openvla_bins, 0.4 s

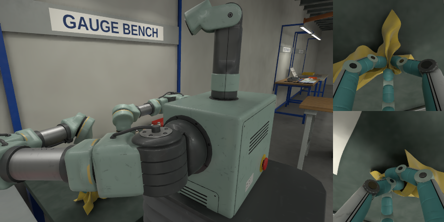R -170 248 835, 1 96 26, -66 20 -72, 8, tips 0 20 134, 7 -1 138, -9 1 140. L -280 279 713, 0 96 27, -67 20 -72, 5, tips 0 12 144, 9 -6 143, -8 -5 143. Base. Camera 1372, 0 -97 -26

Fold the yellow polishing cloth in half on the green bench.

139 145 123 128 128 128 0 128 128 128 128 128 128 128 128 128 136 145 124 128 128 128 12 128 128 128 128 128 128 128 128 128 128 128 128
